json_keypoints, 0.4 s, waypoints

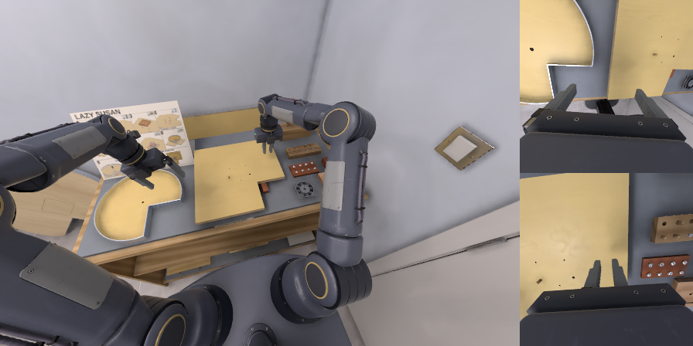R 594 -191 126, 0 0 -100, 0 -100 0, 20. L 464 212 203, 0 -26 -97, 0 -97 26, 110. Base. Head -14 52. Camera 46 -18 690, 60 -15 -79, -24 -97 0
{"right": {"points": [594.0, -191.3, 245.6, 594.2, -170.8, 125.6, 594.1, -210.8, 125.5]}, "left": {"points": [464.4, 243.3, 319.0, 464.6, 149.3, 220.0, 464.2, 274.8, 186.2]}, "base": [0.0, 0.0, 0.000], "head": [-0.243, 0.906]}

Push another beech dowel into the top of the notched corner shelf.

{"right": {"points": [644.2, -343.5, 225.3, 644.2, -323.5, 105.3, 644.1, -363.5, 105.2]}, "left": {"points": [464.6, 242.8, 318.8, 464.8, 148.9, 219.8, 464.3, 274.4, 186.0]}, "base": [0.0, 0.2, 0.000]}
